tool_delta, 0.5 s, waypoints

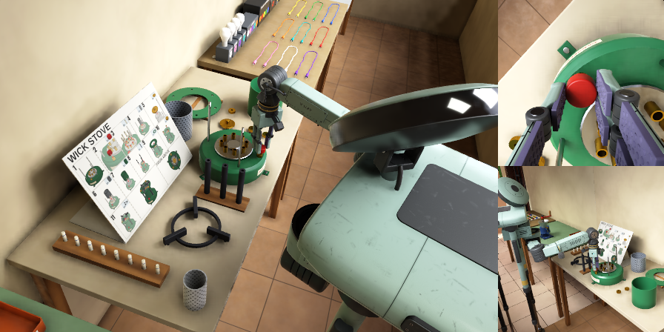R 128 835 1031, 0 100 1, -89 0 -47, 28. Base. Camera 959, 7 67 74, 99 -10 0

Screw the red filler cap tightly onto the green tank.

R499500503500500500472 B500500500
